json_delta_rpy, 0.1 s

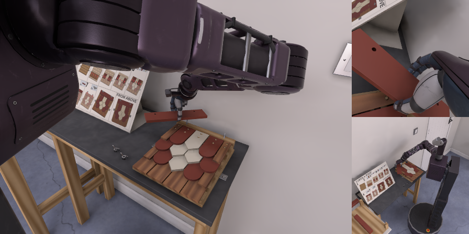R 506 -191 108, 0 0 -100, 90 44 0, 51, tips 13 7 105, 19 71 105, 5 71 106, -8 35 47, -18 35 43. Base. Camera -153 -272 475, 86 11 -50, 16 -98 6

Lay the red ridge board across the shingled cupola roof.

{"arm": {"position": {"x": -1.9, "y": -11.0, "z": 0.1}, "rotation": {"roll": 0.0, "pitch": 0.0, "yaw": -4.3}, "grip": 0.45}}
